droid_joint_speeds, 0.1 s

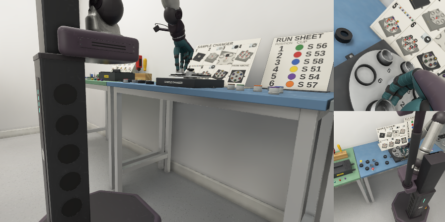R joints 59 26 51 136 -12 -5 -24, 417 -6 908, 0 0 -100, 95 33 0, 32, tips 15 22 124, 24 69 126, 6 68 125, -10 43 56, -22 42 51. Torso joints 681. Base. Camera -217 -698 861, 62 77 -17, 78 -62 3

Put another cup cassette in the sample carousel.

[-0.12, 0.05, -0.14, 0.02, 0.01, -0.10, -0.03, 0.83, 0.000, 0.000, 0.000, 0.000, 0.000, 0.000, 0.000, 0.000, 0.000, 0.000, 0.000, 0.000, 0.000, 0.000, 0.000, 0.000, 0.000, 0.000, 0.00]
